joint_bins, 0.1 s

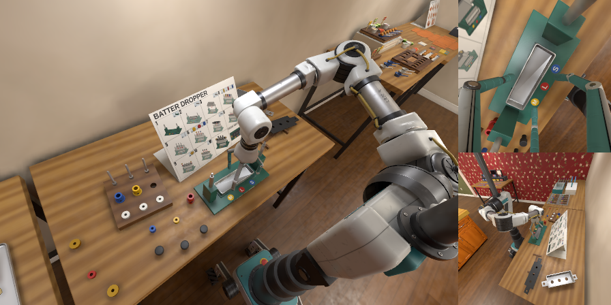R joints 106 18 -114 108 -82 68 79, 385 37 930, 0 0 -100, -99 -12 0, 98, tips 0 -56 200, 47 28 199, -48 28 200. Torso joints 381. Base. Camera 80 377 1627, 48 -41 -78, -51 -85 13

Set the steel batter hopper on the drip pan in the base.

128 126 128 129 127 128 131 144 128 128 128 128 128 128 128 128 128 128 131 125 128
